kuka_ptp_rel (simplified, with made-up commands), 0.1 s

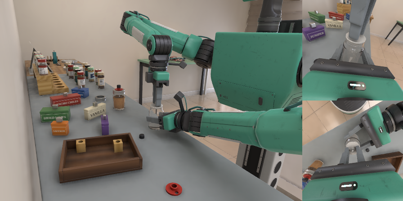R joints 118 47 -113 132 -77 76 -82, 415 -179 110, 1 0 -100, 31 95 1, 23. L joints 85 18 -115 119 -35 -24 -67, 416 -180 46, 14 -97 -22, -99 -15 0, 58. Torso joints 594. Base. Camera 857 414 355, -55 -78 -31, -82 56 3

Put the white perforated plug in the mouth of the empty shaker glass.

R: PTP_REL {A1 0.60, A2 0.44, A3 0.44, A4 -0.13, A5 0.86, A6 0.64, A7 -0.32}
R: GRIP(62.9)
L: GRIP(51.8)
